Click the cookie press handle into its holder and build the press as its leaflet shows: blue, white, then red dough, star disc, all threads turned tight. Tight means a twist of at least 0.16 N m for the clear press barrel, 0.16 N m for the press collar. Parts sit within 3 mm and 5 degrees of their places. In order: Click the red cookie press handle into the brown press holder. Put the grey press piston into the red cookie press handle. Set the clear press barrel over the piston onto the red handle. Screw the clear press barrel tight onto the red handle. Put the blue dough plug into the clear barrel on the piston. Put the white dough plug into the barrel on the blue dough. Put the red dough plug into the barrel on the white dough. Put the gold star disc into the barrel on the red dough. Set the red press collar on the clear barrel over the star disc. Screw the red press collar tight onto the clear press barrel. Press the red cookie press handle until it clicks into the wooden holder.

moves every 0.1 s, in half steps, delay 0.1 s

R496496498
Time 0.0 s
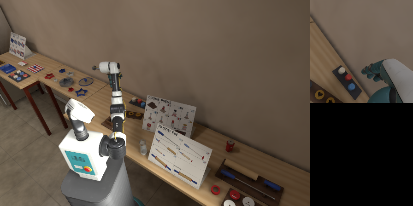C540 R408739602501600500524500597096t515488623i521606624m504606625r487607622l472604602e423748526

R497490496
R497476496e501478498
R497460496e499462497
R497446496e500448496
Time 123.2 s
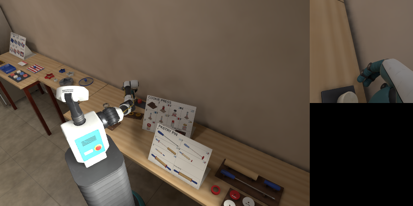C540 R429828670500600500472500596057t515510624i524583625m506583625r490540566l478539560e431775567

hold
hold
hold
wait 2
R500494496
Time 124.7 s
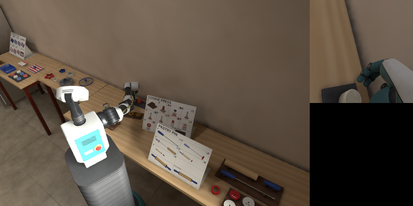C540 R430833670500600500472500596057t515510624i524583625m506583625r490540566l478539560e428773569

R498518495
hold
hold
hold
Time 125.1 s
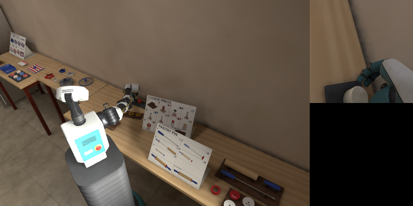C540 R430837670500600500472500596057t515510624i524583625m506583625r490540566l478539560e426771570

hold
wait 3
R500494491
hold
hold
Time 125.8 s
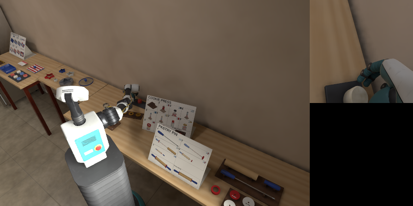C540 R430837670500600500473500596057t515510624i524583625m506583625r490540566l478539560e427772569

hold
Rt500505500i500495500m500495500
hold
Ri500495500m500495500
Rt500504500i500495500m500495500
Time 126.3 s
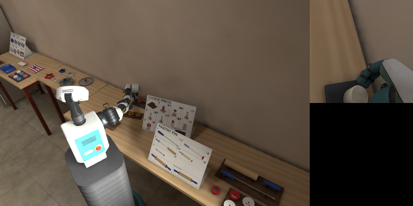C540 R430837670500600500473500596049t515515624i524578625m506578625r490540566l478539560e427772569

Rt500504500i500495500m500495500
Rt500504500i500495500m500495500
Rt500504500i500495500m500495500
Rt500504500i500495500m500495500
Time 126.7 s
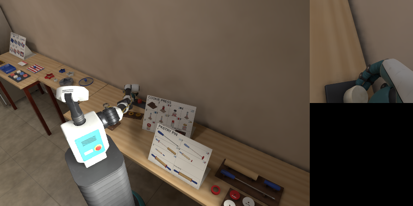C540 R430837670500600500472500596038t515519624i524572625m506572625r490540566l478539560e427772569

Rt500504500i500495500m500495500
Rt500502500i500499500m500499500
Rt501506499i499499500m500499499r500500499l501500499
Rt501511498i499497499m500497498r500500497l501500497
R499492493t501512498i499495499m500495499
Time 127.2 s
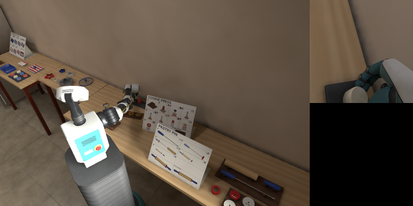C540 R430837670500600500472500596035t515521624i523571626m506571625r490540565l479539559e427772569

R498478495t501512498i500493499m500493499r500500497
R497462492r500500497l501500497
R493448483500498500500t500511498
R484442469500494500500r500500497
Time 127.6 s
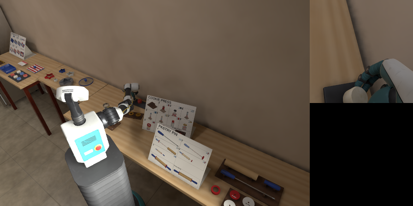C540 R429831669500600500472500596031t515522624i524569626m507569625r490540561l479539555e431776566

R476434456500490500500m499495498r500500497l500500498
R466434444499486502500
R460432434499482502500
R455430427499480502500r500501498l500501498
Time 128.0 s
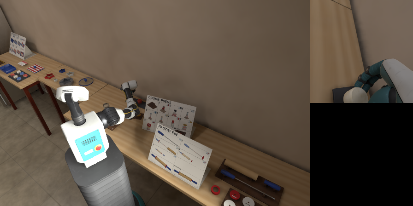C540 R423819659500600500463500593029t515524624i524568625m506568625r490540559l479539553e443783558

R451428420500480500500
R449430417498480499500t501511498i499494499m500494499
R447432416497478501500
R449434417497478501500r499501499l500501499
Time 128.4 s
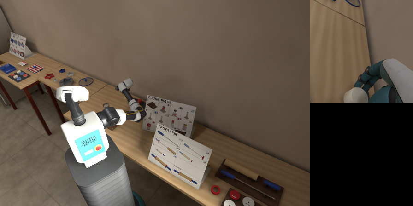C540 R413805643501600501450500587028t515524624i524567626m506567625r490540557l479540551e456782552

R449434417499478502500
R449436417499478502500
R446436418497478501500t500511498m500494498r500502499l500501500
R446438418497478501500
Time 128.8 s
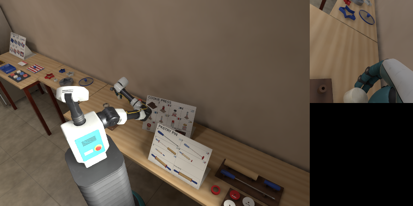C540 R403793626501600501438500578028t515524624i524567626m506567625r490542556l478541551e465775550

R444436417499476502500
R445440415499476502500
R444444414497478501500
R444450417497478501500
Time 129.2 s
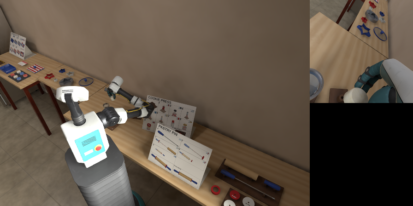C540 R393782609501600500426500568027t515524624i524567626m506567625r490543556l478542551e468770551

R447460425499480502500
R453472435500482500500
R464492452500486500500
R476510469498490499500
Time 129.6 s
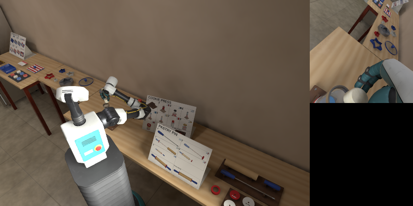C540 R384777595500600501418500558027t515525624i524567626m506567625r490543556l478542551e460777552

R488514485
R492506494
hold
hold
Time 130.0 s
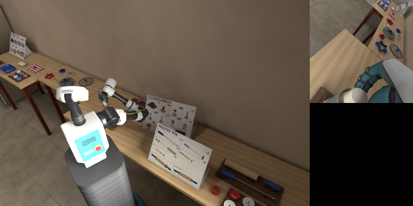C540 R383779593501600500417501556027t515525624i524567626m506567625r490543556l478542551e458781551

R496496498
hold
hold
R496500503501500503500
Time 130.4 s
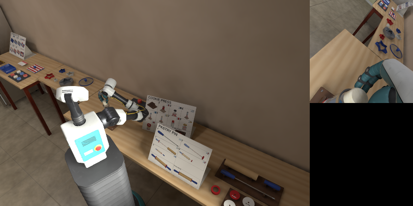C540 R383779593501600500417501556027t515525624i524567626m506567625r490543556l478542551e458781551

R497502505
R498504504
R496506500
R495510497
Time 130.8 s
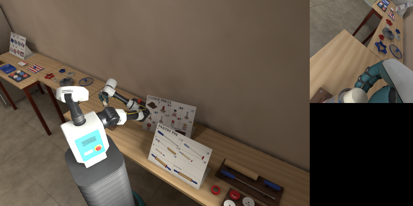C540 R383780594499600500417500556027t515525624i524567626m506567625r490543556l478542551e460780551

R495514497
R496516498
R496516498
R498514499
